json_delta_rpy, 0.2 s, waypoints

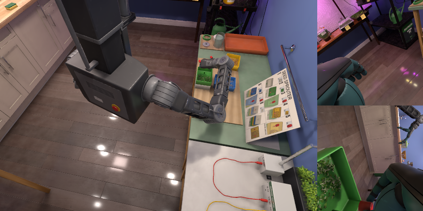R 610 -274 898, 66 23 -71, -34 94 0, 5, tips 15 33 124, 15 62 125, 7 43 71, -10 40 63. L 438 486 930, 3 -8 -100, -100 -3 -3, 96, tips 15 24 117, 21 -116 117, 4 -118 119, -13 -118 115. Base. Camera -399 -471 1775, 51 30 -81, 48 -87 -2

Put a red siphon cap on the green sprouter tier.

{"right": {"position": {"x": 13.5, "y": -11.5, "z": -20.3}, "rotation": {"roll": 0.7, "pitch": -1.2, "yaw": -2.5}, "grip": 0.02, "thumb": {"thumb_x": 0.0, "thumb_y": 2.0, "thumb_z": -0.5}, "index": {"index_x": 0.1, "index_y": -2.3, "index_z": -0.6}, "middle": {"middle_x": -0.1, "middle_y": -0.1, "middle_z": -0.2}, "ring": {"ring_x": 0.0, "ring_y": 0.0, "ring_z": -0.1}}, "left": {"position": {"x": 0.0, "y": 0.2, "z": 0.4}, "thumb": {"thumb_x": 0.0, "thumb_y": 0.2, "thumb_z": -0.1}, "middle": {"middle_x": 0.1, "middle_y": -0.3, "middle_z": -0.4}, "ring": {"ring_x": 0.1, "ring_y": -0.2, "ring_z": -0.1}}}
